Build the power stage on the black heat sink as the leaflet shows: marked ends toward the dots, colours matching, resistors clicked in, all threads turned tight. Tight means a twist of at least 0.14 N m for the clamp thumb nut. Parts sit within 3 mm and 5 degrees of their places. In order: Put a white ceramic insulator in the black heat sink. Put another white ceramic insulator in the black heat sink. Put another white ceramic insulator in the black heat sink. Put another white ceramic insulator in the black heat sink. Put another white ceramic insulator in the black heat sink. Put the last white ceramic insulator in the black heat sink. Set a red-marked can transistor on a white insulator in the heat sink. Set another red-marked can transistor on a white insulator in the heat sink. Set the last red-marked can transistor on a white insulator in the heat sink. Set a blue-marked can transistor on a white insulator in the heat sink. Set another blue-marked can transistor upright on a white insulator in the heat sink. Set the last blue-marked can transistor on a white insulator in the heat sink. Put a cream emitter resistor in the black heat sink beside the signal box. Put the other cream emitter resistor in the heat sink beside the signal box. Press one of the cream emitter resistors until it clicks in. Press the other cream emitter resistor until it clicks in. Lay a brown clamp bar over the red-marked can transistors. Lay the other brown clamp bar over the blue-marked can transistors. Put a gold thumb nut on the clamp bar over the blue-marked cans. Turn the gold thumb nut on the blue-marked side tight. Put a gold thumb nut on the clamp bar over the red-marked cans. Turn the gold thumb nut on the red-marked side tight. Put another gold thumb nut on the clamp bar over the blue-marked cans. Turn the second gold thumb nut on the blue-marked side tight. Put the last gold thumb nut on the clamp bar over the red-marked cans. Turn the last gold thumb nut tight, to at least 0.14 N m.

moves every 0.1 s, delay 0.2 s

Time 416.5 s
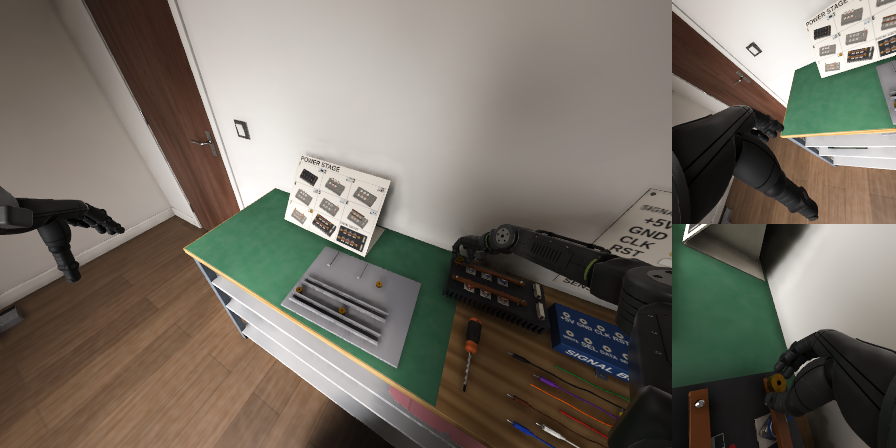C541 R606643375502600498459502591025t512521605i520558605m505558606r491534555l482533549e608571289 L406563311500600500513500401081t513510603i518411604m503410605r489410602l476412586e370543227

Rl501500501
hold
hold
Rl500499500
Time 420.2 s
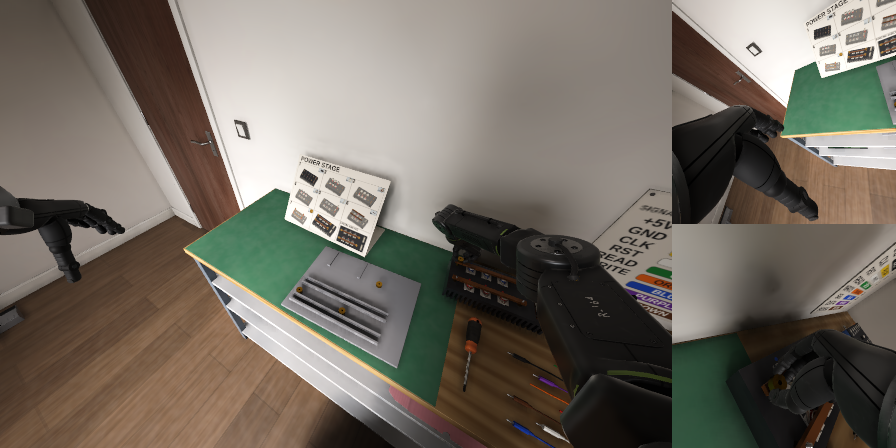C540 R605643375501600501600499495015t510525604i520553605m504553606r491536547l482535543e588570306 L406563311500600500513500401081t513510603i518411604m503410605r489410602l476412586e371543227

R500500498499454500500t500498500i499503500m500501500
R500500497500442500500t500496500i500505500m500504499r500500501l500500501
R500500496500434501500t501496500m501504499r500499504l500500502
R500499496500431501500t502498500r500499503l500499503
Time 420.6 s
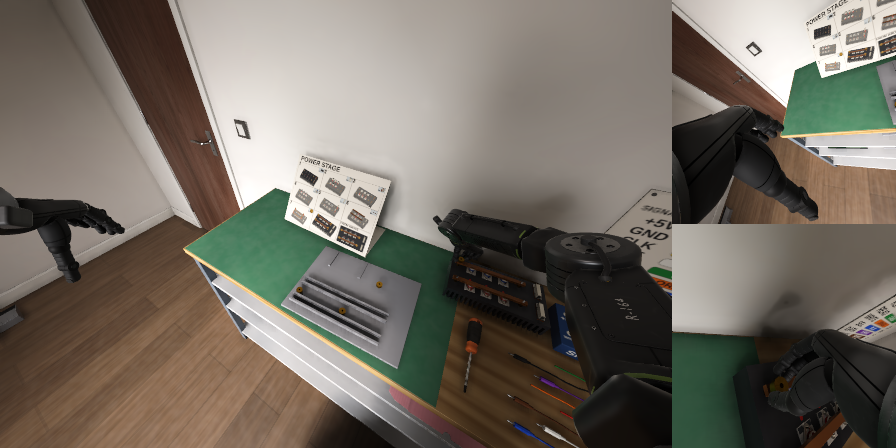C541 R605643375501600500592499540021t510522605i519556605m504555606r491536547l482535543e599565299 L406563311500600499513499401081t513510603i518411604m503410605r489410602l476412586e371543226

R500499497500434500500m501501500r500498505l501498505
R500500498500439500500r500500503l500499503
R501500498500445500500t501500500r500501503l500500502e510495490
R502498499501451501500r500500502l500500501
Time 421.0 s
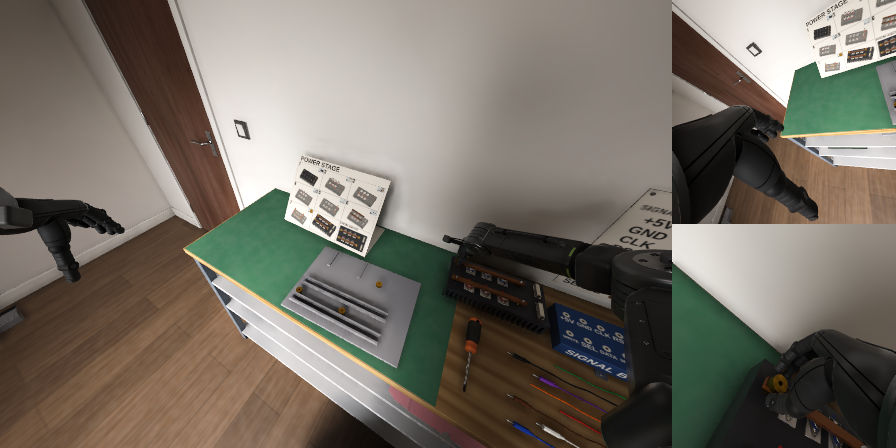C540 R605644375500600499538501592026t512520605i520558605m505558605r491534552l482533548e610563289 L406563311500600500513500401081t513510603i518411604m503410605r489410602l476412586e370543227

R503497501502457500500l501499502
R502496502502460500500e499521497
R502497501501456500500r500500501e493533500
R502499500501448501500r500500501
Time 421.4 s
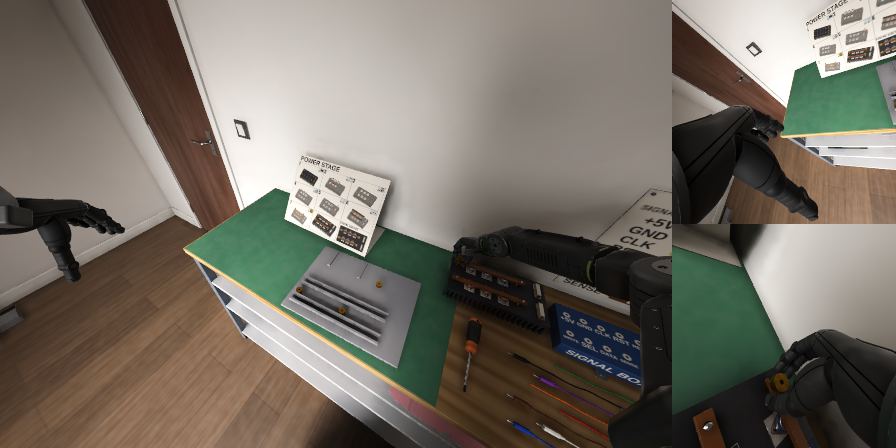C541 R605644375501600499486501599026t512520605i520558605m505558605r491534554l482533549e611564287 L406563311500600500513500401081t513510603i518411604m503410605r489410602l476412586e370543227

R500500498501449502500
R498500497502464502500
hold
hold
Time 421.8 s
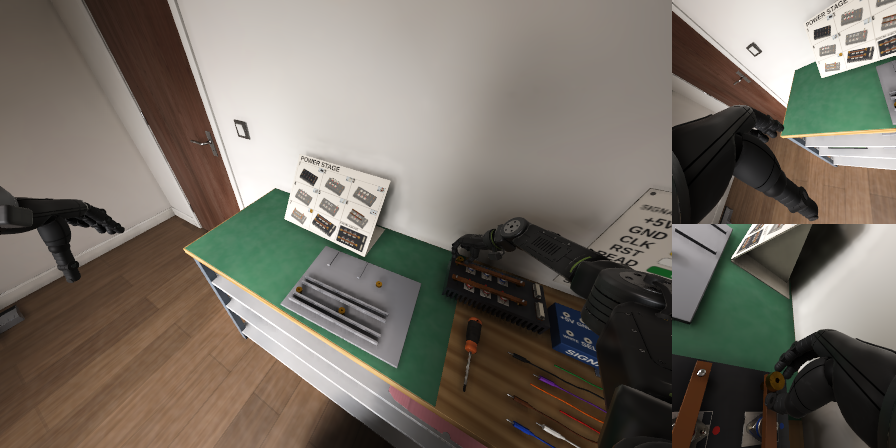C541 R606643375500600499437501578026t512520605i520558605m505558605r491534555l482532550e604574292 L406563311500600500513500401081t513510603i518411604m503410605r489410602l476412586e370543226

hold
hold
R500499499500500500500t500502500i500499500m500498500
Rt500505500i500495500m500495500
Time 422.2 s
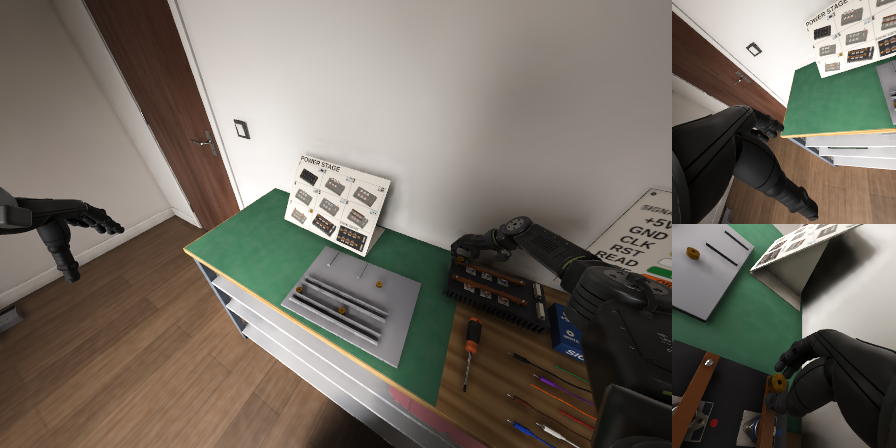C541 R606643375500600500433500574026t512520605i520558605m505558605r491534555l482532550e603575293 L406563311500600500513500401081t513510603i518411604m503410605r489410602l476412586e370543227

Rt500505500m500495500
Rt500505500i500495500m500495500
Rt501500500i500495500m500495500
Ri500495500m500495500
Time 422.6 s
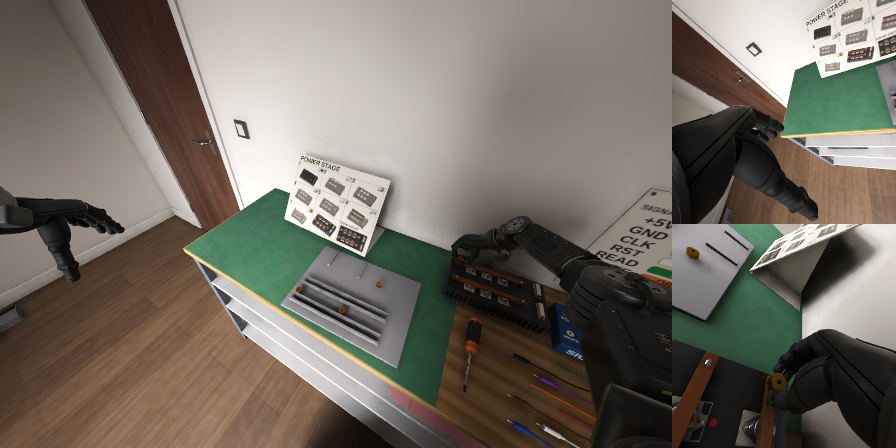C541 R606643375500600500433500574017t512524605i520554605m505553605r491534555l482532550e603575292 L406563311500600500513499401081t513510603i518411604m503410605r489410602l476412586e370543226

Rt501504499i500499499m500499499
Rt501510497i500497498m500497498r500500499l500501499
Rt501516496i499496498m500496497r500500498l501500498
Ri499494498m500494497
R499499499500501500500r500500498l501500498
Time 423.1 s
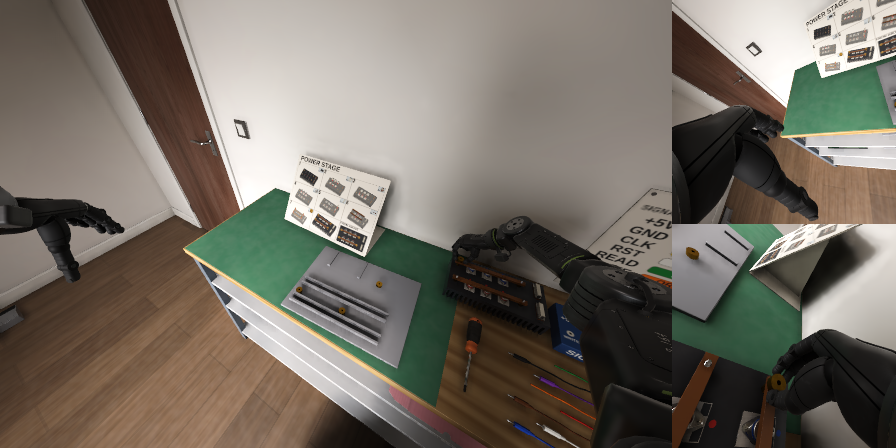C541 R606643375500600500433500574015t512525604i520552605m505551605r491534555l482533549e603575292 L406563311500600500513500401081t513510603i518411604m503410605r489410602l476412586e370543226

R499499499500514500500i499493498r500500498l501500498
R499499499500531499500r500500498
R499498499500542500500t502513496r500500498l500500498
R499498498501545500500
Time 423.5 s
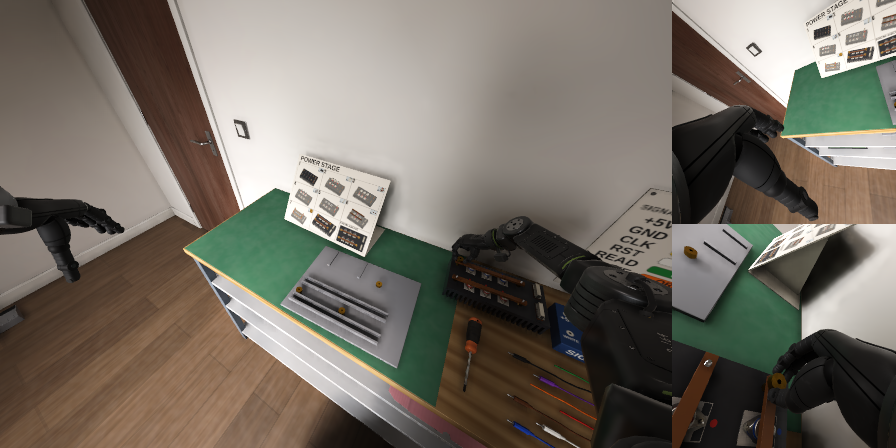C541 R606643375500600499439501580013t512526605i520552605m505551605r492534552l483533547e607573289 L406563311500600500513500401081t513510603i518411604m503410605r489410602l476412586e370543226

R498498499502539501500r500500498l500500498
R498498499502525502500
Rt503513496r500501498l500501498
hold
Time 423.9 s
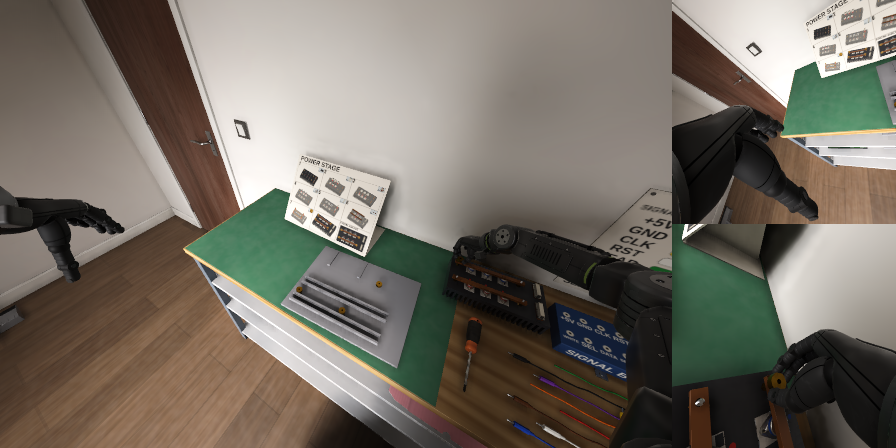C541 R606643375501600499483501599013t511526604i520552605m506551605r492534550l482533545e612567285 L406563311500600500513500401081t513510603i518411604m503410605r489410602l476412586e370543227

hold
Rr500501498l500501499
Rt504515495
Rt505522491i498490496m499490495l500501500
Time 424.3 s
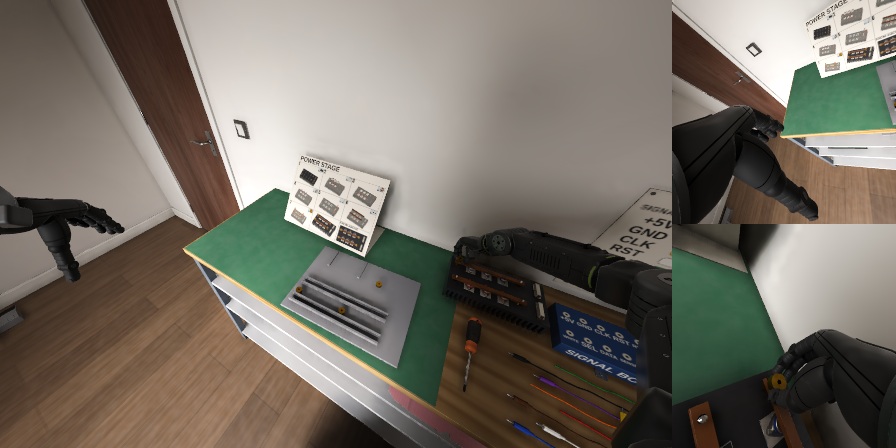C541 R605643375500600500489500599013t511526604i520552605m506552605r492535548l482534543e612567285 L406563311500600500513500401081t513510603i518411604m503410605r489410602l476412586e370543227

R499499499500501500500t506525490i498489496m499489495
R499499499500510500500i498488496m499488495
R499498499500520500500e498490506
R499498499500529500500
R498498499500532500500
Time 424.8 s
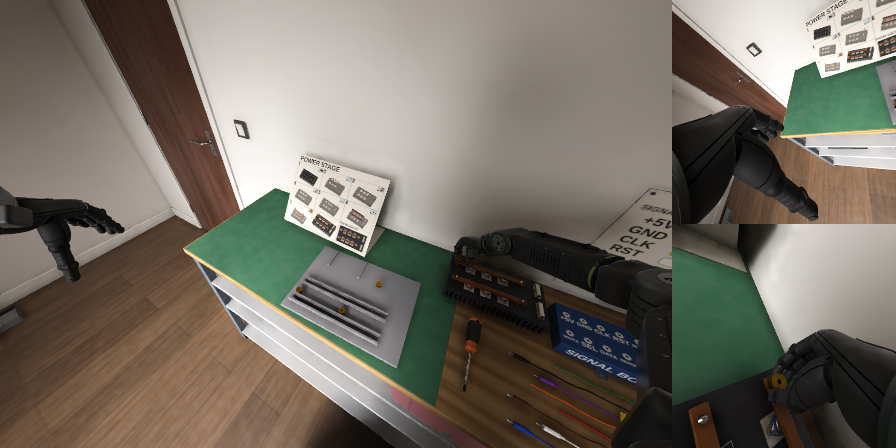C541 R605643375500600500495500600012t511527604i520552605m505551605r492536547l482535543e612565285 L406563311500600500513500401081t513510603i518411604m503410605r489410602l476412586e370543227

R499498500501525499500
R499498500501515499500
hold
hold
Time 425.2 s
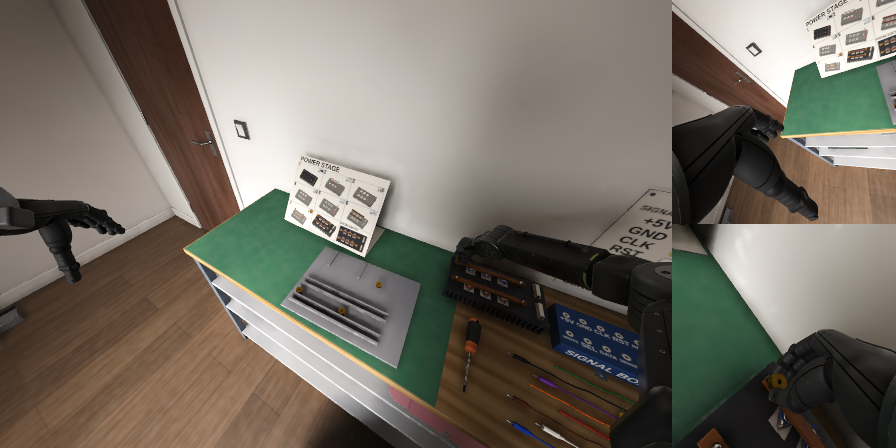C541 R605644375500600500526500597012t511527604i520551605m505551605r492536547l482535543e611564287 L406564311500600500513500401081t513510603i518411604m503410605r489410602l476412586e370543226

hold
hold
R499498500500509500500t507525489i498488495
R499498500500518500500
